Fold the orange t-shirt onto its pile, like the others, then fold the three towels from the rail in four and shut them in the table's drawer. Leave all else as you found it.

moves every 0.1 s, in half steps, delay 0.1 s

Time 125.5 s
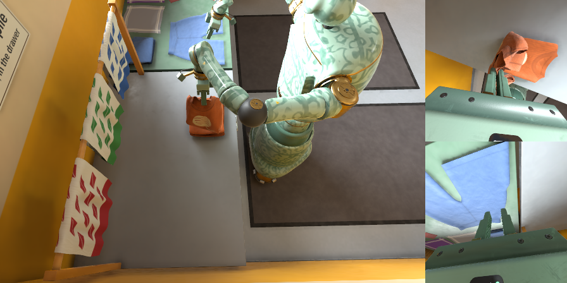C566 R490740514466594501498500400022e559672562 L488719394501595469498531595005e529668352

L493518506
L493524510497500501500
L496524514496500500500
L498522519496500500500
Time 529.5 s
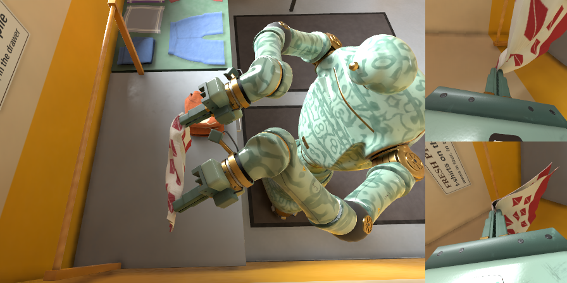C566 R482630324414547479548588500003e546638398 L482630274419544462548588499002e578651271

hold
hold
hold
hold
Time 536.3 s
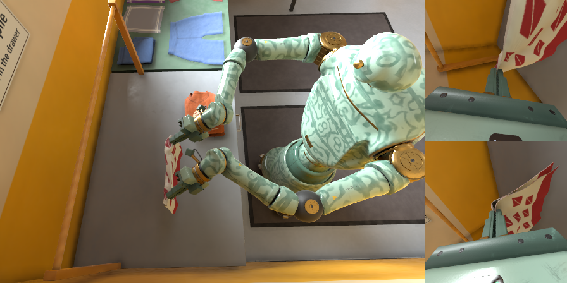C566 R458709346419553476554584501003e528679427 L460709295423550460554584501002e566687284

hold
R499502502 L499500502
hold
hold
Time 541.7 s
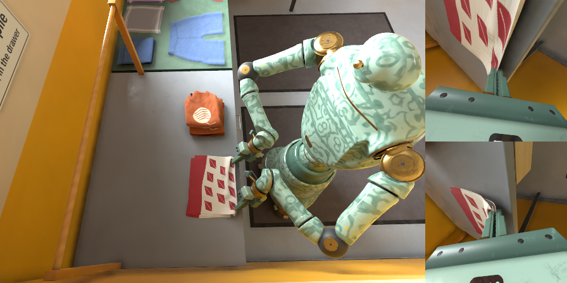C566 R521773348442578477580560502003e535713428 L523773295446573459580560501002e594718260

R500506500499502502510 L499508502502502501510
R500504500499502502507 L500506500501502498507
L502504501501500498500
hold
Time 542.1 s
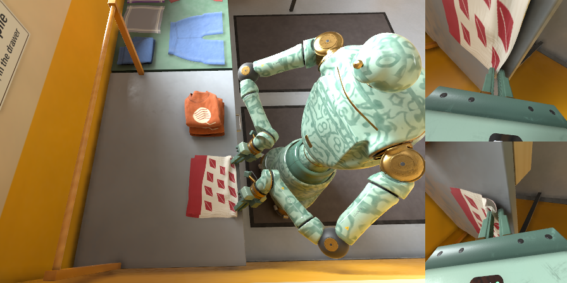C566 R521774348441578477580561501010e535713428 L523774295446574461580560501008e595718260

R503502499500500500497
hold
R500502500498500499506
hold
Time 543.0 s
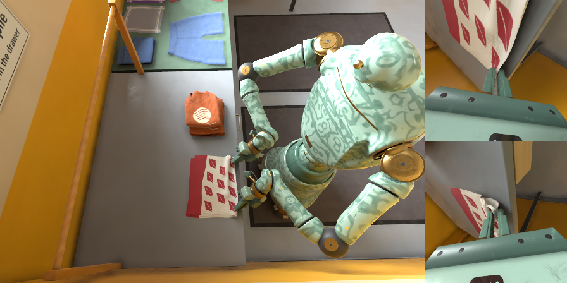C566 R521774348441578477580561501003e535713428 L523774295446574461580560501008e595718260

hold
hold
R500502500500500500497
hold
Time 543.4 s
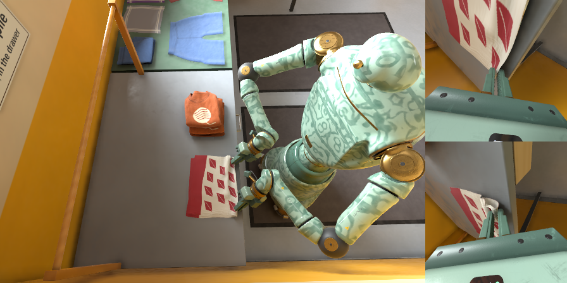C566 R521774348441578477580560501010e535713428 L523774295446574461580560501008e595718260

hold
R502502501500500500506
hold
hold
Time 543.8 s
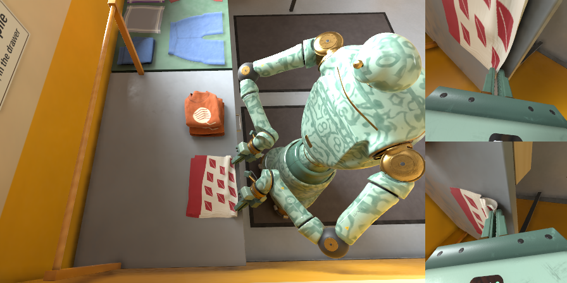C566 R521774348441578477580560501010e535713428 L523774295446574461580560501008e595718260

R500502500500500500497
hold
R500500500500500500506
hold
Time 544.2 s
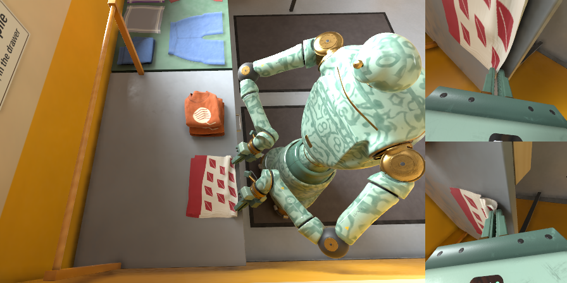C566 R521774348442578477580560501004e535713428 L523774295446574461580560501008e595718260

hold
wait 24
R502502501500500500505 L500500500500500500506
R504500500 L503500499
R508498501500500500507 L506498501499500497500
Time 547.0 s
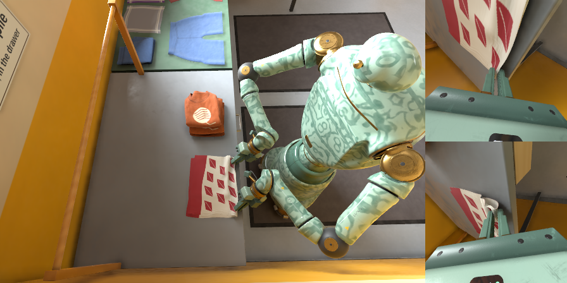C566 R521774348442578477580560501014e535713428 L523774295446574461580560501014e595718260

R514494502 L511494505501500494500
R517490505 L512488507501500492503
R517488512 L513482510504496491500
R516488518 L511480514510494491500
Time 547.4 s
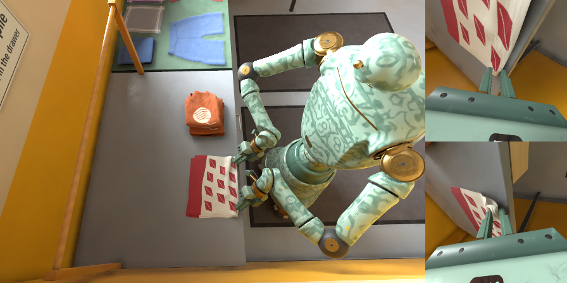C566 R524772349442578477580560501016e535713429 L525771296449577461583556502017e594717260

R518488523e495486517 L512478518514492493500
R518488528 L510476517515490491504
R519488530 L507478518515488491500
R518492534500500500503 L504482521515486496500e484484502
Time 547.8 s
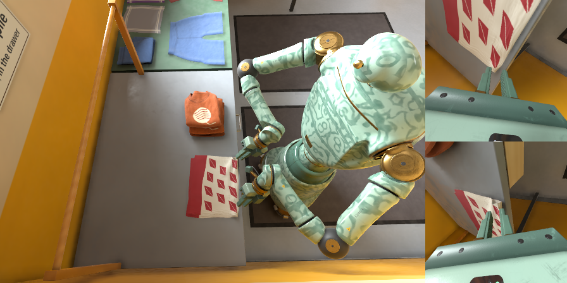C566 R528769354442578477580560501016e535712434 L528766299457583466586550513021e593715260

R515498540 L500484524518484499500
R514502543 L500484524520482500504
R515504546501500503500 L499484523519480502500
R515506550 L498484525519478502500
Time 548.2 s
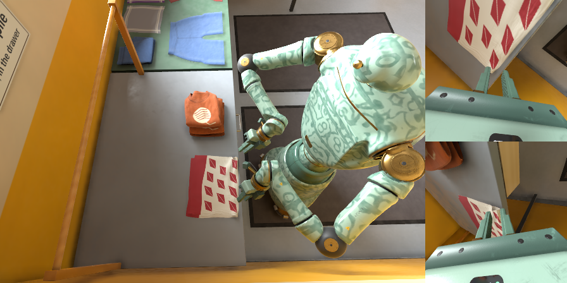C566 R531768363442578476580560501019e536712442 L528762304462588472584546530025e590713261

R513508554 L499486528521476503500
R512508558499500502500 L498486530521476503504
R511510559e513488554 L498488530523476503500
R510510561501500503503e515486555 L497490531523476503500
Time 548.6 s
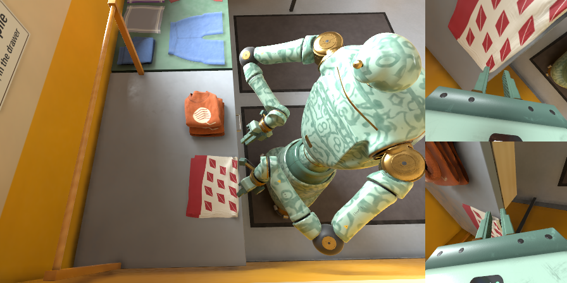C566 R534769375440577476579562501019e539711453 L527758310465591479576541551029e588713263

R510510561e519488556 L497492531523476501500
R512512562501500503500e523488558 L496494533523476501505
R513514560499500506500e525490557 L494496533521474503500
R513516560499500508500e529490554 L496498533518472504500
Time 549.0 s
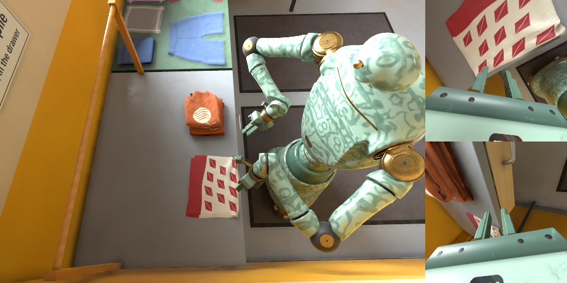C566 R537770388439575476577563501022e544709466 L526756317466593489564532570034e586713265

R513520560499500508500 L497498531516470503500
R514522558499500508503 L495498531516470503504
R512526558500500509500 L494500533516470503500
R511528555500500509500 L494500533514472502500
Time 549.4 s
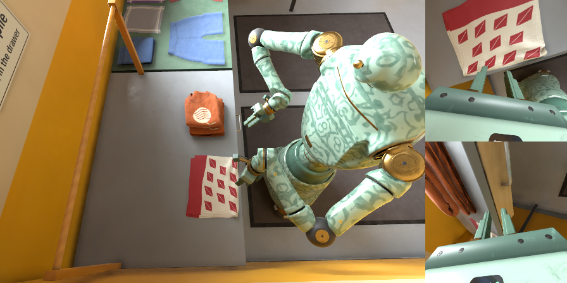C566 R540774401434571475573568501025e551708477 L526756324466594493545523586038e583714269

R509528550499500508500 L495500531514474504500
R506528546499498508500e538496538 L493500530514474504503
R504530541500498509500e541502536 L494500528514474502500
R502530536500500509500e536506527 L494500528513476501500
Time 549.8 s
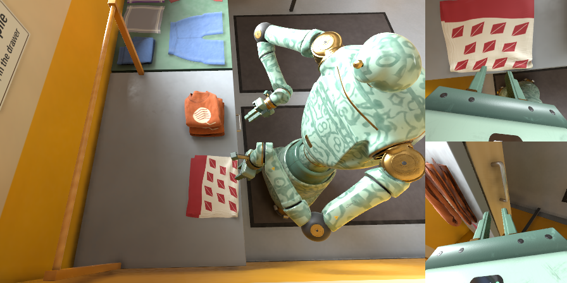C566 R541780411430567475569573501025e559708484 L524755331466594496526514596041e581715273

R501530533500500511500 L495502526510478502500
R501532529499500513500 L494502524510480502503
R499534523499500513500 L495502522510482502500
R498532519500500511503 L496502520510482502500
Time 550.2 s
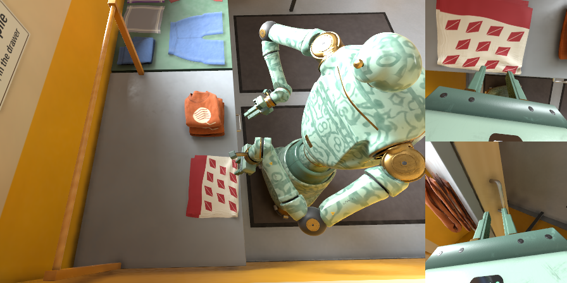C566 R541786418425560474562578501025e563711486 L523755336465594498510506599044e579716277

R499530517500500509500 L496502518508484501500
R500528515499500506500 L495500515508488501500
R500518509500502504500 L498500510504492502500
hold
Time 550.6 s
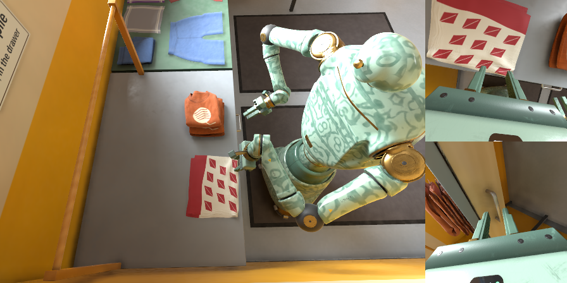C566 R541792421421556474558582501028e564714485 L522755340465594500499500600044e578717280

R500502500500500500500
hold
hold
hold
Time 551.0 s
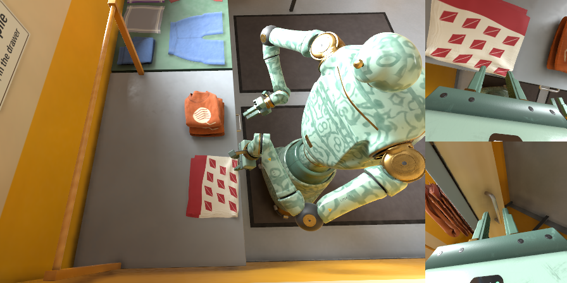C566 R541792421421555474557582500028e564714485 L522755340465593499498500600044e578716280

hold
L501504498
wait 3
R495504498
R489508495
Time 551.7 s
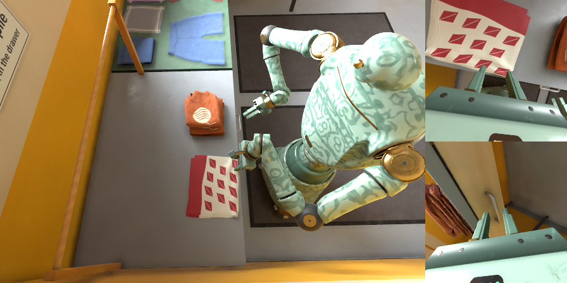C566 R540793421421555474557582500028e564714485 L522755340465593499498500600044e578717280

R484512491
R482514490
R480514491
R480514491e485500489
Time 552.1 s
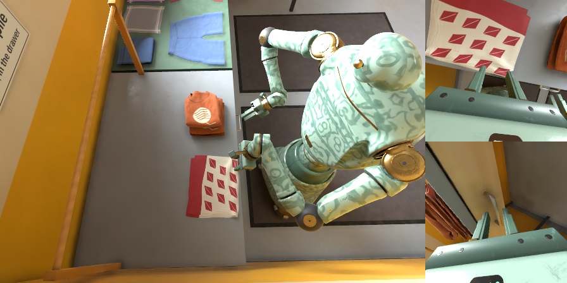C566 R536795419421555474557582500028e562716482 L522755340465593499498500600044e578717280

R482516492
R483516495
R485514495
R486512496
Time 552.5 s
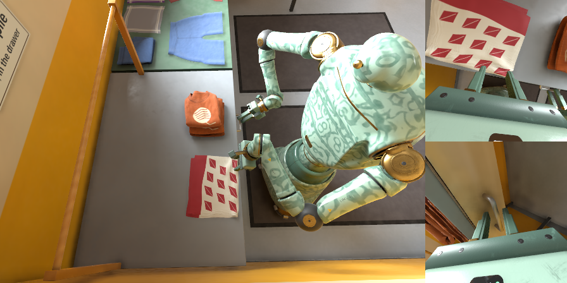C566 R532798418421555474557582500028e560717480 L522755340465593499498500600044e578717280

hold
hold
R502502501502498501488
hold
